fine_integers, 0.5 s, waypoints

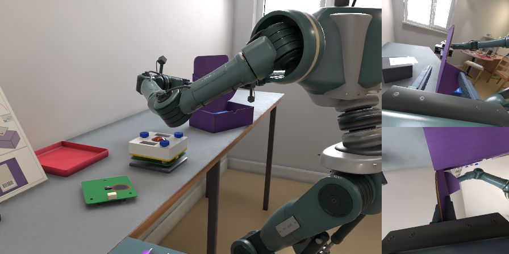R 539 -103 142, 2 100 -8, -100 2 0, 2. L 533 87 167, -3 -100 -7, -100 2 0, 64. Base. Camera -477 963 372, 73 -63 -27, -65 -76 2
53861,-10298,14190,-12523,12754,11590,240,53270,8683,16704,12453,-12720,11531,6409,0,0,0

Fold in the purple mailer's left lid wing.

53956,-10300,13888,-12453,12873,11473,42,53862,4874,16656,12468,-12735,11528,377,13,17,-2
